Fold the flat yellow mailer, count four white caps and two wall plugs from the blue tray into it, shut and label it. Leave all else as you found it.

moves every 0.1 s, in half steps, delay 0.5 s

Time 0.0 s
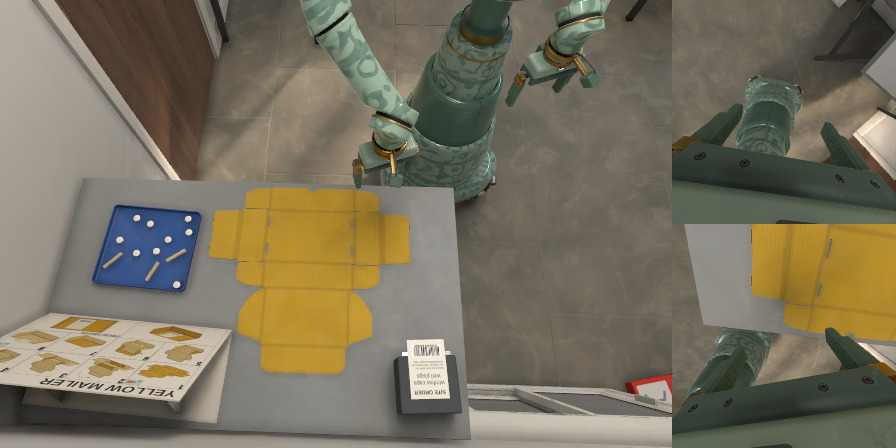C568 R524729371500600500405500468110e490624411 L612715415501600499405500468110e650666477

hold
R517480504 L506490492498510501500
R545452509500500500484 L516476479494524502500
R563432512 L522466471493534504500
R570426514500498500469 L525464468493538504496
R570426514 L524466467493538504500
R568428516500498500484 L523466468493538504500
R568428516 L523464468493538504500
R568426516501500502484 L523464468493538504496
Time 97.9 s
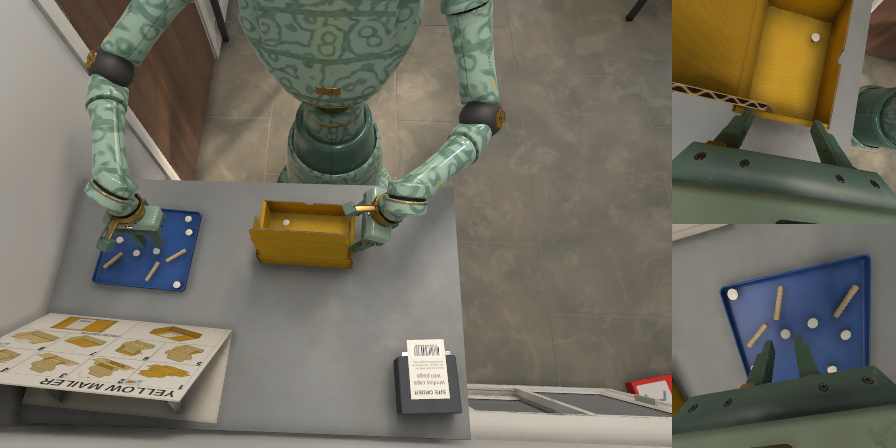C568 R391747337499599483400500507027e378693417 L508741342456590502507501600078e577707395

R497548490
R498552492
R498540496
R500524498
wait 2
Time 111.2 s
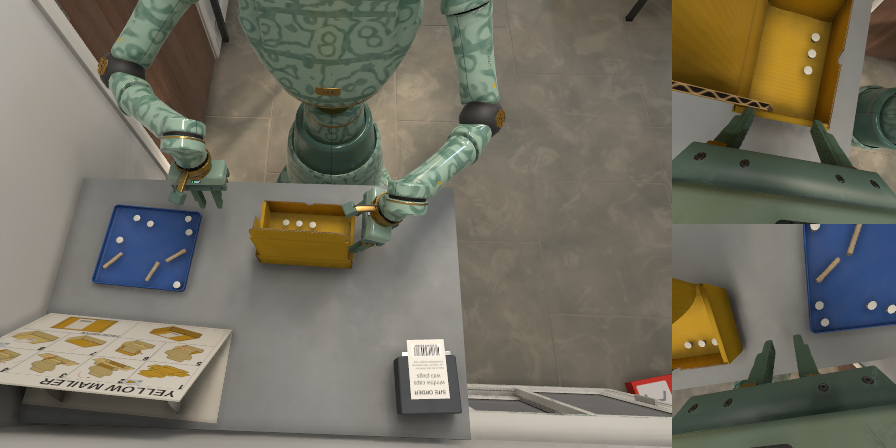C568 R425735356501598483400501499027e382698419 L508741342456590502507501600078e577708395

R409540493500490500500e493502524
R424554499
R456542501
R484516499500500502500
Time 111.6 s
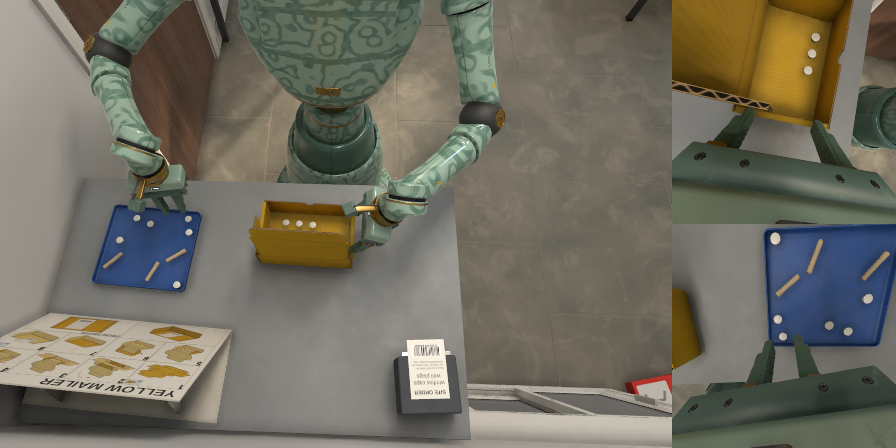C568 R403738354503598483401501487027e374694428 L508741342456590502507501600078e577707395

hold
hold
hold
hold
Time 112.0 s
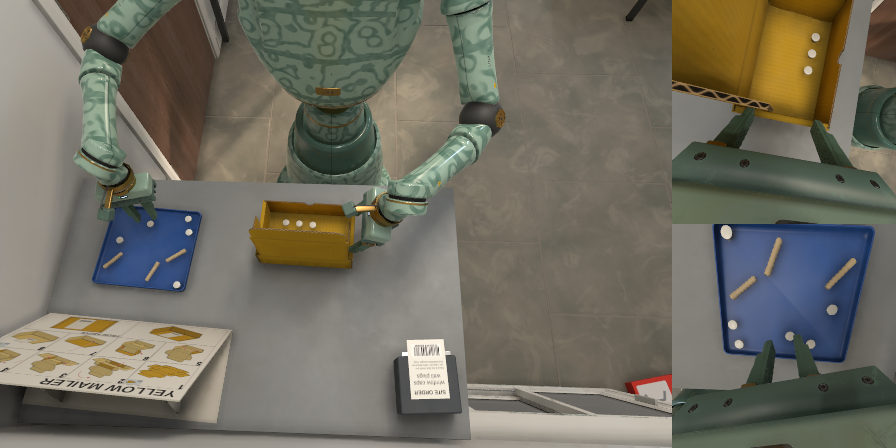C568 R385747353504598483402501481027e372693433 L508741342456590502507501600078e577708395

hold
hold
R502526498
R502548498
R502552500
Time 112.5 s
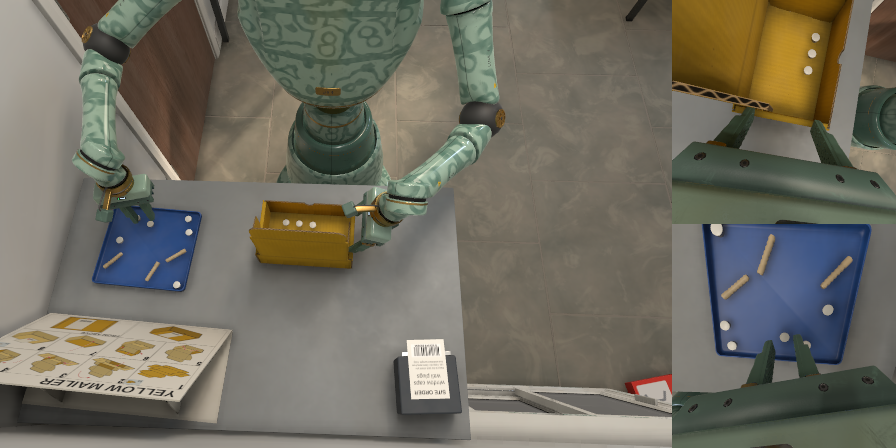C568 R384747353503599483402500481027e372693434 L508741342456590502507501600078e577708395

R500538500
R500522498
hold
hold
R500502498
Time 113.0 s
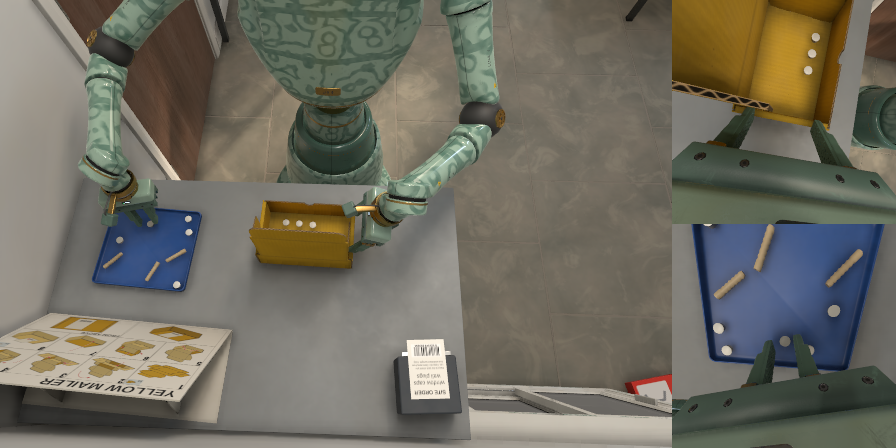C568 R385753353504599483402500481027e374696434 L508741342456590502507501600078e577708395

R500502498500500500473
hold
hold
hold
hold
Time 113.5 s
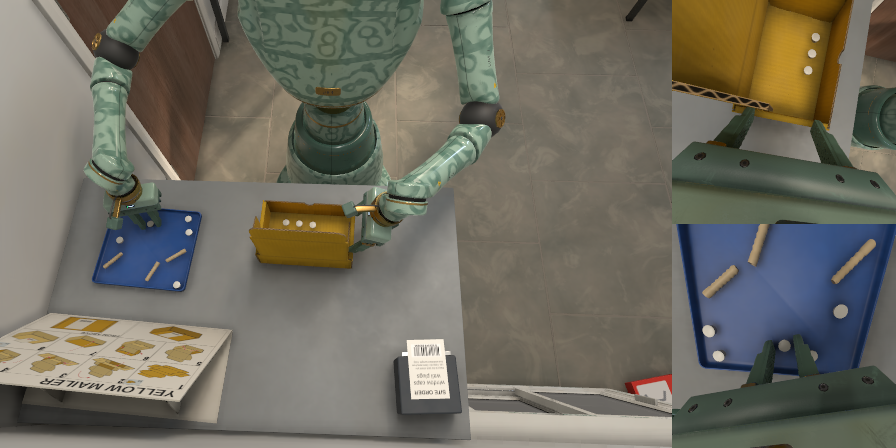C568 R385757353503599483402500481027e375698434 L508741342456590502507501600078e577708395

hold
R528470500500502500500
R556440503500504500500
R580438505500508500500
R595456506502512500500e513508481
R603466506502514500500e522518473
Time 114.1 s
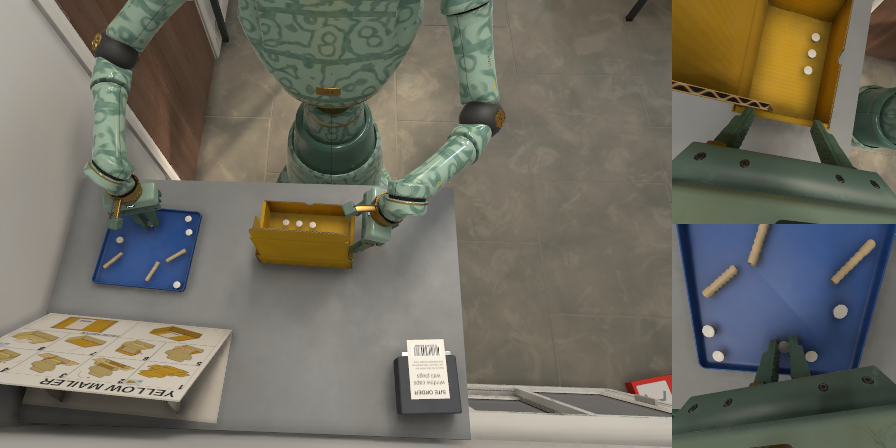C568 R384757353503599483402500481014e375698434 L508741342456590502507501600078e577708395

R603468506500516500500e526518466
R603466506500514500500e530516460
R603466506500514500500
R605468506502514498500
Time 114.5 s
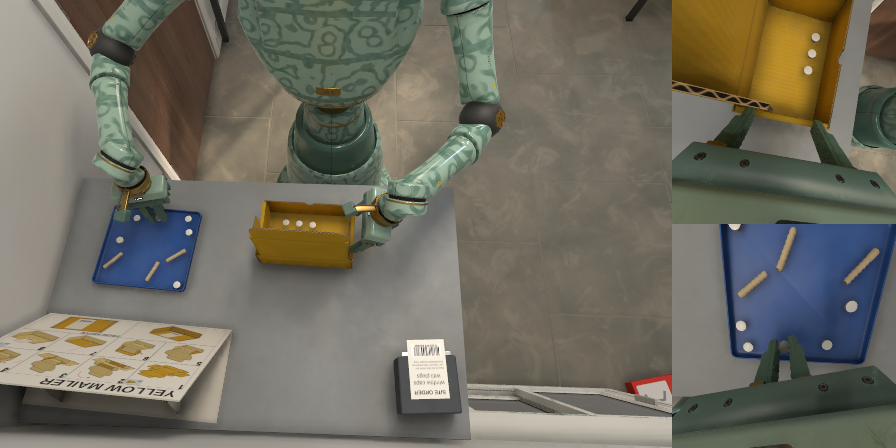C568 R395748354502598482401500485014e374696433 L508741342456590502507501600078e577708395

R602470504502514498500
R604474502500512500500
R606482498500508500500e560510436
R608492494e571514442
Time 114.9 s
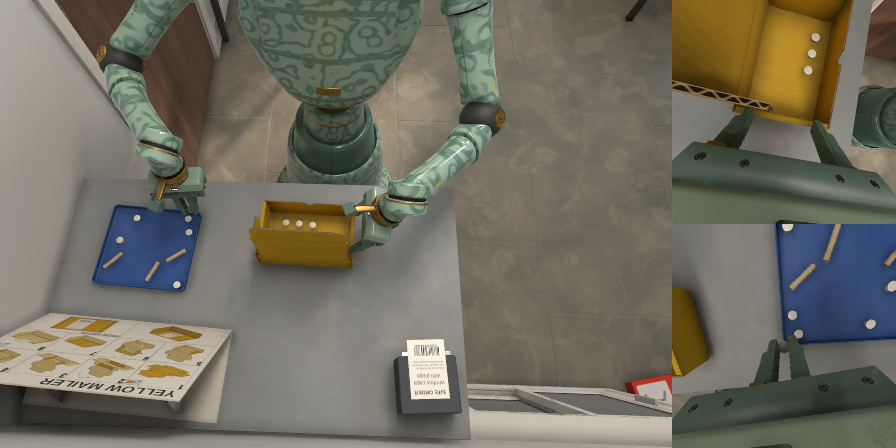C568 R413742356500598482400499494014e379699426 L508741342456590502507501600078e577707395

R608500490e577512445
R607502488e581508449
R607504488e586506457
R607504488e590504463
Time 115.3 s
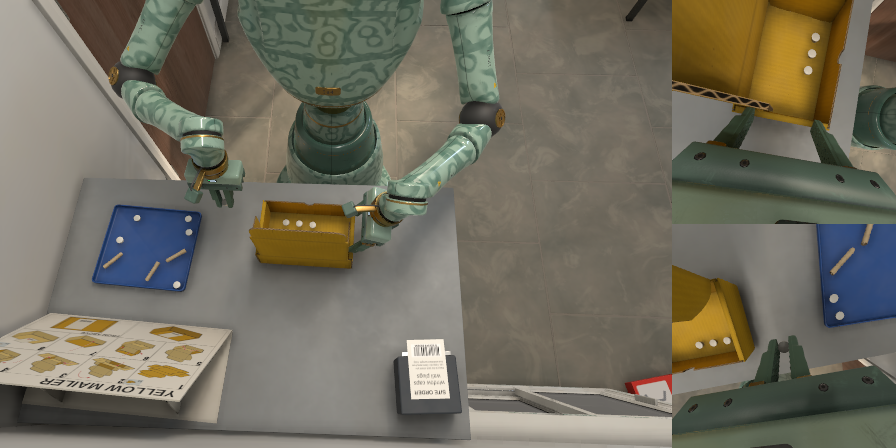C568 R438734357499598482400500505014e388701413 L508741342456590502507501600078e577707395

R605506488e590504471
R595526488
R579550489
R554578495
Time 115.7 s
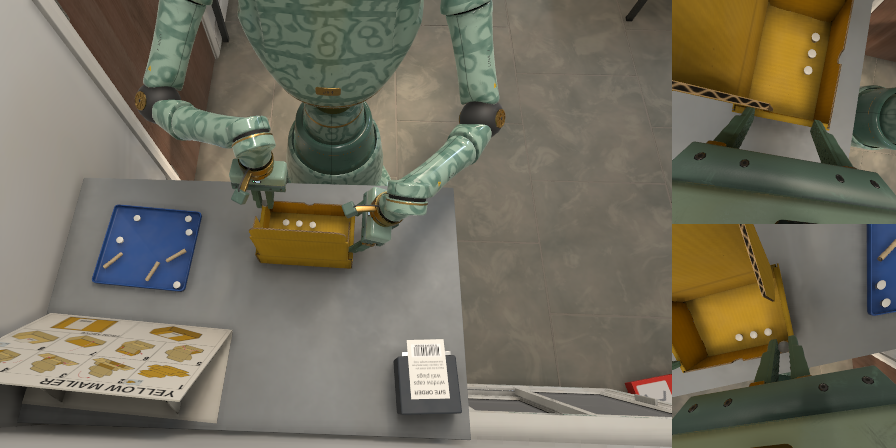C568 R461734356498599483400499507014e404703401 L508741342456590502507501600078e577708395

R530594496
R514586497
R506564498
R500536498
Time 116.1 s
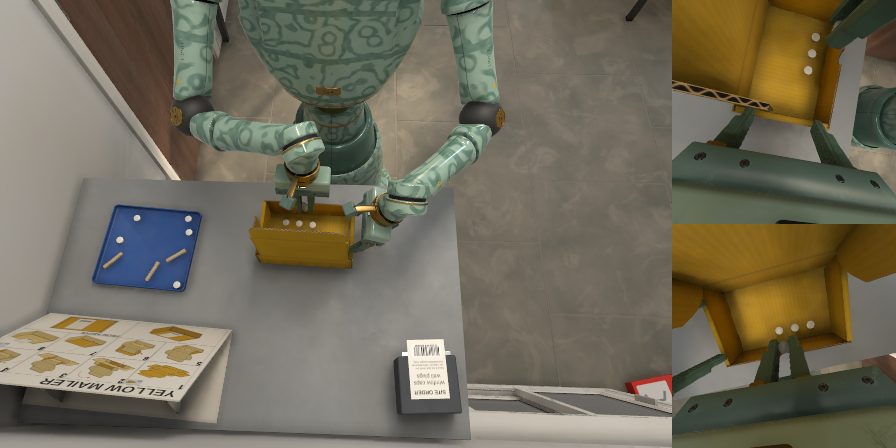C568 R483736354498599483400499507014e423704395 L508741342456590502507501600078e577707395

R498514498500500500510
hold
hold
hold
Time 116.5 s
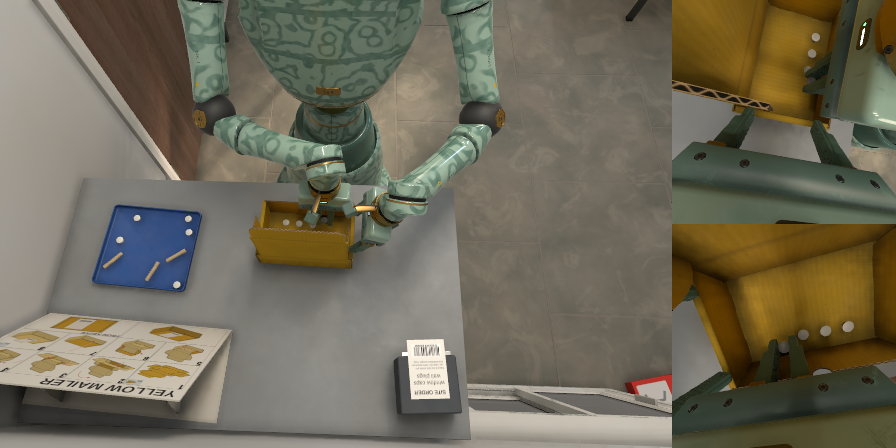C568 R491753353498599483400499507014e431709399 L508741342456590502507501600078e577707395

hold
hold
hold
hold
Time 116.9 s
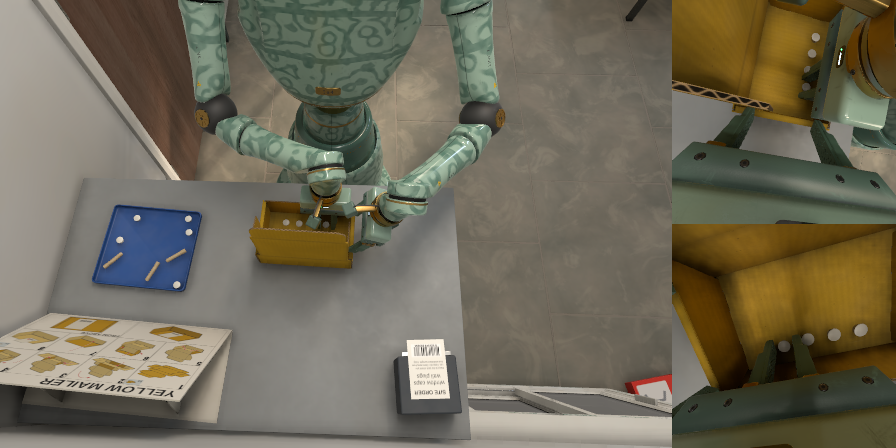C568 R491757353498598483400499507024e432709400 L508741342456590502507501600078e577707395

R498500500
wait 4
R500456498
R498414498500500498500
R488400499
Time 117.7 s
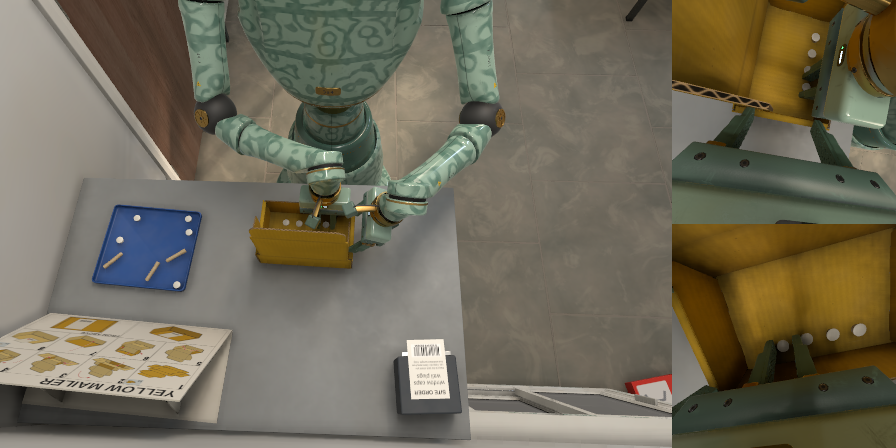C568 R491757353498598483400500507024e431709400 L508741342456590502507501600078e577707395

R468412502e472476476
R436440504e443482487
R408470506e420492507
R394490508e411496521
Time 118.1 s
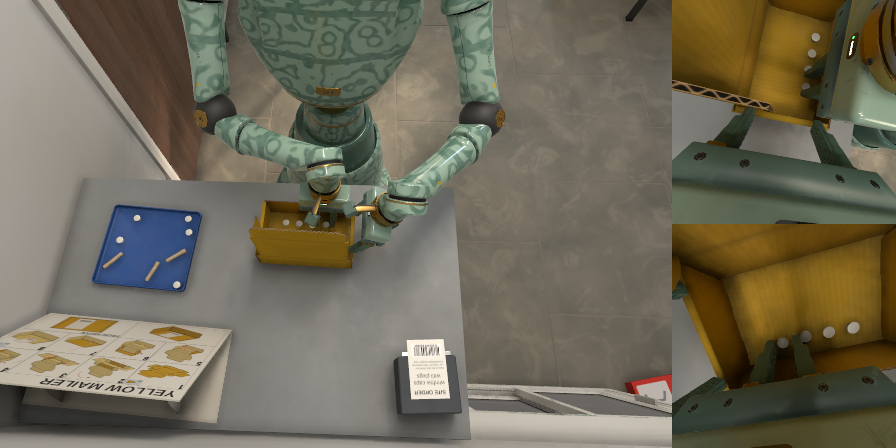C568 R491751353499598483400500507024e431709400 L508741342456590502507501600078e577707395

R392494508502500502503e410494529
R392494510e412492535
R392494508e414490541
R392496506e419490547
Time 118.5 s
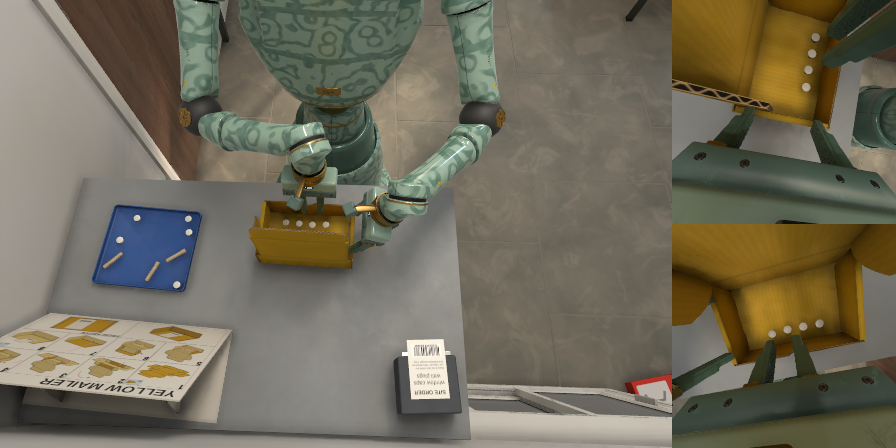C568 R482736354499598482400501507024e425705396 L508741342456590502507501600078e577707395

R392496501500502500500e427488548
R397500482500508500500e442488540
R402506464502512500500e462488526
R409512447502516502500e481490511
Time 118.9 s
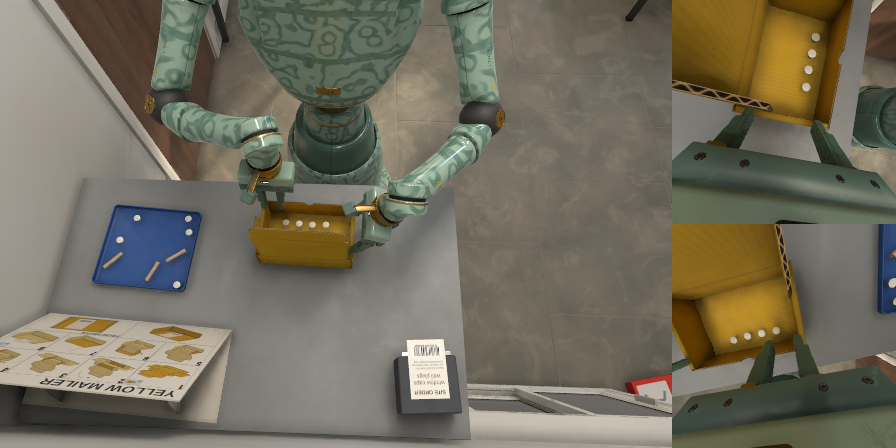C568 R459734356499598482400500507027e406705402 L508741342456590502507501600079e577707395

R414514437500520502500e492492500
R416514433500520500500e499494490
R416512433500520500500
R418512433498520500500
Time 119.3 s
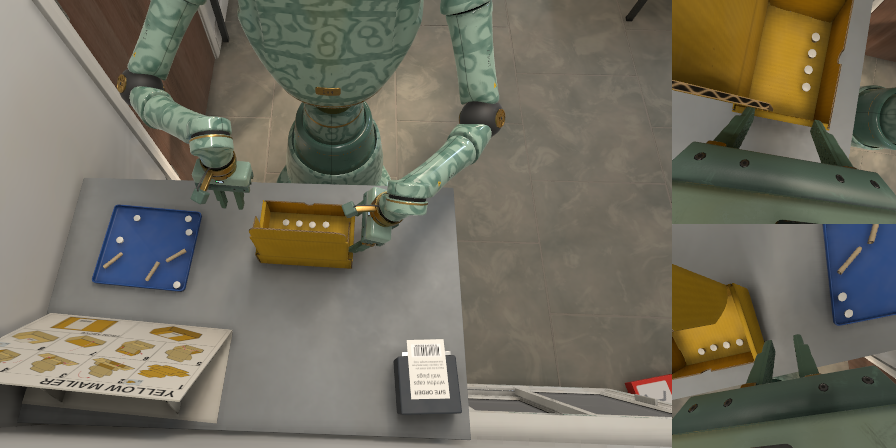C568 R437733355499598482401501510027e391702412 L508741342456590502507501600079e577708395

R418514433498520502500
R418516433500520502500
R418520435500520500500
R423538447498514500500
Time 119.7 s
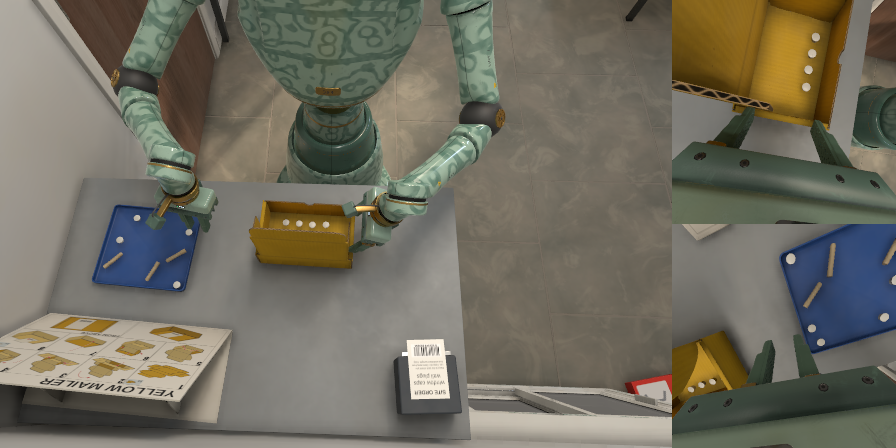C568 R419736342497599484403501523027e389700412 L508741342456590502507501600079e577707395

R432552462
R457540481
hold
hold
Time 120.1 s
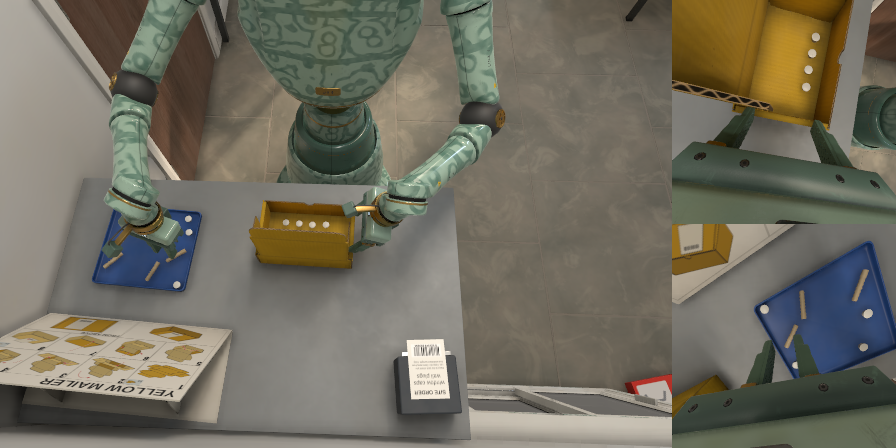C568 R401739328494599485407500537027e390697407 L508741342456590502507501600079e577708395

hold
hold
hold
hold
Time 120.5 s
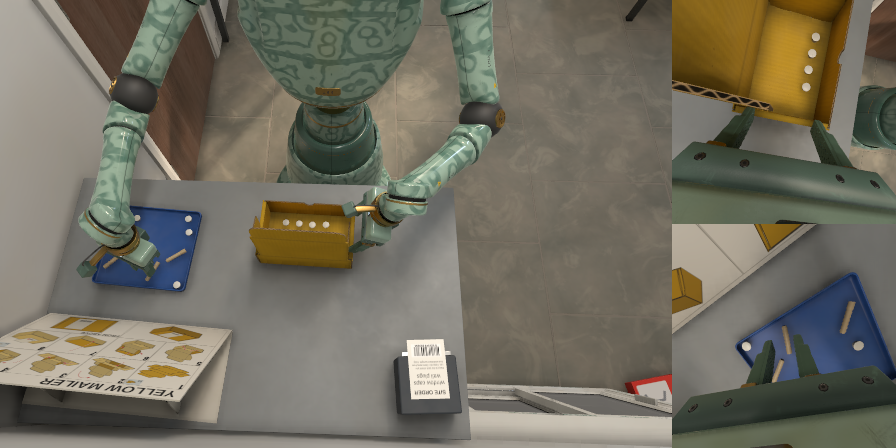C568 R389747322494599485409501541027e392695402 L508741342456590502507501600079e577708395

R502526504500504500500
R503548512500506500493
R503552510
R500540502500502502500
R502524498
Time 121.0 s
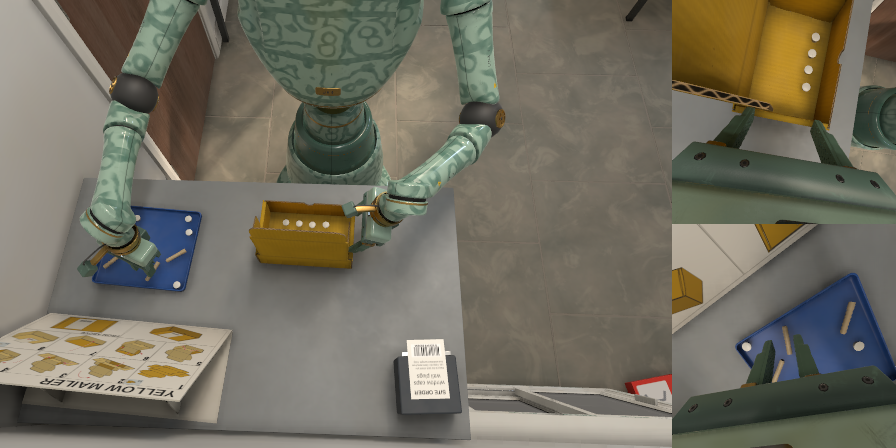C568 R389747322493598484409500541027e392695402 L508741342456590502507501600079e577708395

hold
hold
hold
R500502498500500500480
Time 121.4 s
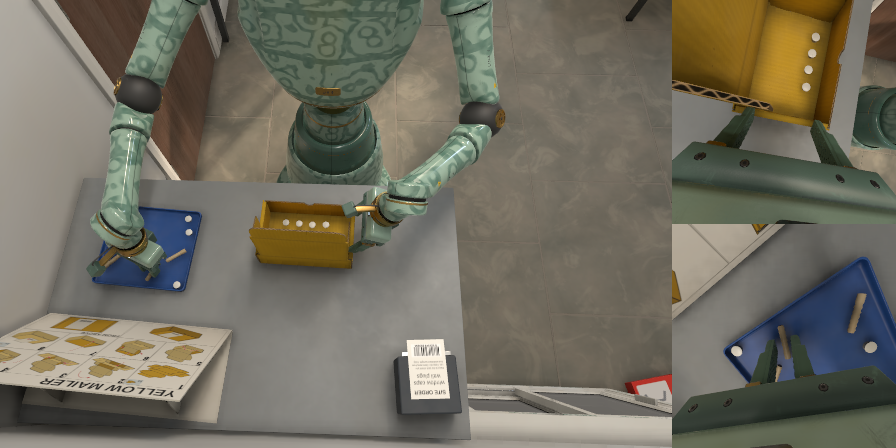C568 R390756324493598484410500544020e393698404 L508741342456590502507501600079e577708395

hold
hold
hold
hold
hold
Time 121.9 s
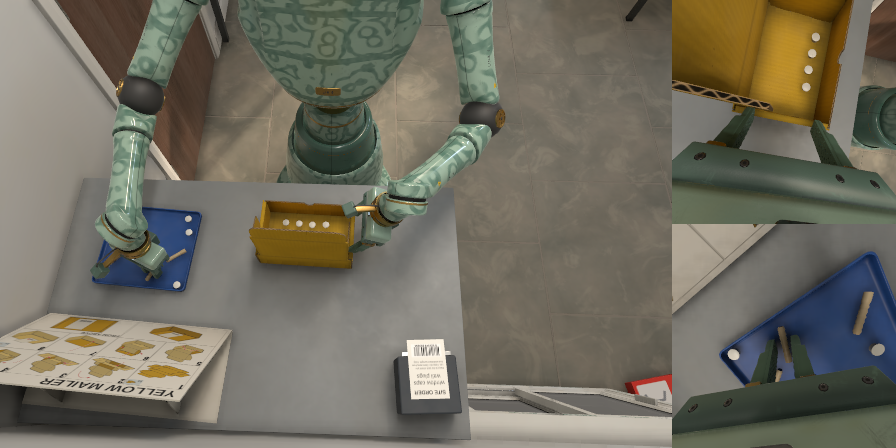C568 R390757324492598484410500544020e394698404 L508741342456590502507501600079e577708395

R521468515500496500500
R548440533500492500500
R569440548502488500500
R579460555504484498500
R588468559502480498500
R588470559502478500500
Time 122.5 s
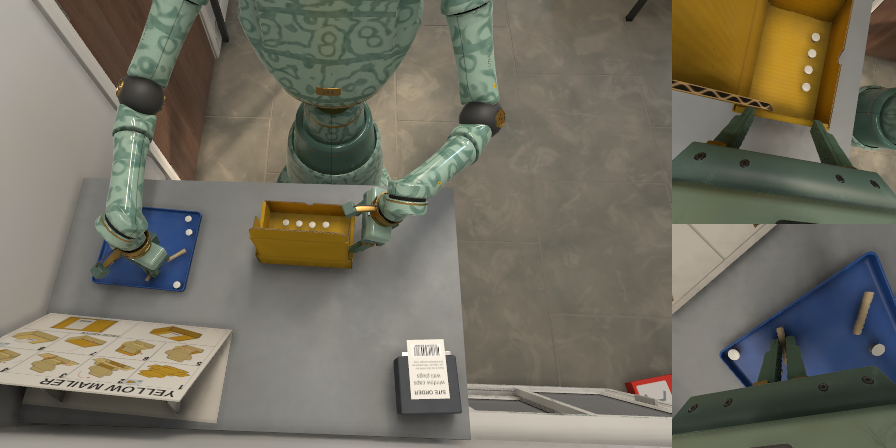C568 R390758324492598484410500544009e394698404 L508741342456590502507501600079e577708395

R588470559502478500500
R590470559502480498500
R590470559502480498500
R590470557504480500500
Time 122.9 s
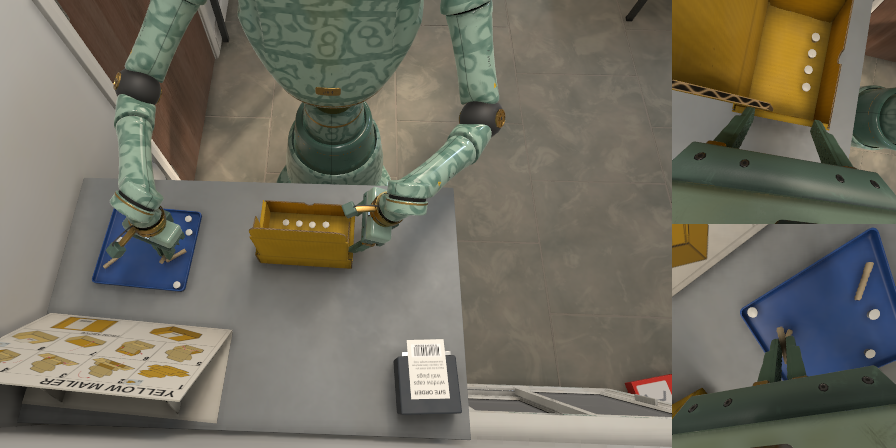C568 R403746333493598483407500537008e390701411 L508741342456590502507501600079e577708395

R595474546502480500500e521502479
R602480534502484500500e538506466
R609490511502490498500e557508452
R610498489e573508444
